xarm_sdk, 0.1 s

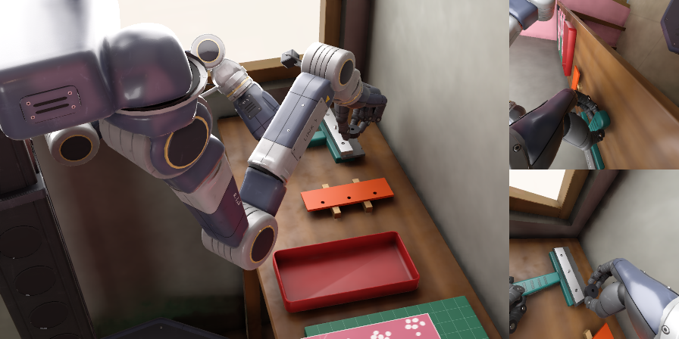R 504 28 876, 1 1 -100, 90 43 1, 21, tips 15 29 124, 24 66 125, 6 65 125, -10 43 56, -22 41 51. L 399 115 822, 65 2 -76, 10 99 11, 27, tips 16 -25 124, 24 -67 125, 7 -66 126, -10 -43 56, -22 -42 51. Base. Camera -40 -807 1638, 28 70 -66, 92 -40 -3
right.set_servo_cartesian([503.6, 28.2, 876.3, 179.3, -0.6, 115.4])
right.set_gripper_position(186)
right.move_thumb(15.4, 29.3, 123.8)
right.move_index(24.0, 65.7, 125.1)
right.move_middle(5.8, 65.0, 124.7)
right.move_ring(-9.9, 43.2, 55.7)
right.move_little(-21.7, 41.3, 50.9)
left.set_servo_cartesian([398.8, 115.0, 822.1, 171.7, 39.5, 169.2])
left.set_gripper_position(235)
left.move_thumb(15.6, -24.9, 124.3)
left.move_index(24.3, -66.5, 125.3)
left.move_middle(7.2, -66.3, 125.5)
left.move_ring(-10.4, -43.2, 55.7)
left.move_little(-21.9, -41.7, 50.8)
base.move(0.0, 0.0, 0.0)

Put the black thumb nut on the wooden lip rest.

right.set_servo_cartesian([503.3, 9.2, 877.1, 179.6, -0.5, 100.4])
right.set_gripper_position(54)
right.move_thumb(16.6, 53.1, 115.6)
right.move_index(21.9, 53.1, 121.8)
right.move_middle(6.1, 54.6, 119.7)
right.move_ring(-10.1, 43.5, 55.5)
right.move_little(-21.3, 41.3, 50.9)
left.set_servo_cartesian([398.7, 114.9, 822.0, 171.5, 39.4, 168.9])
left.set_gripper_position(106)
left.move_thumb(16.7, -58.5, 112.0)
left.move_index(21.5, -48.7, 119.2)
left.move_middle(6.0, -49.7, 118.6)
left.move_ring(-10.1, -42.7, 55.8)
left.move_little(-21.3, -41.1, 51.3)
base.move(-0.1, -0.2, 0.0)
